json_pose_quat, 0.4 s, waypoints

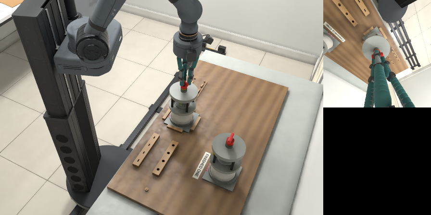R 444 -60 236, 0 0 -100, -97 23 0, 16. Base. Camera 482 -1013 1070, -9 69 -72, 99 13 0
{"arm": {"position": [0.444, -0.060, 0.236], "rotation": [0.001, 0.621, -0.784, 0.001], "gripper": 0.016}, "base": [0.000, 0.000, 0.000]}

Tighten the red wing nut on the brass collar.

{"arm": {"position": [0.445, -0.064, 0.235], "rotation": [-0.003, 0.238, -0.971, 0.003], "gripper": 0.008}}
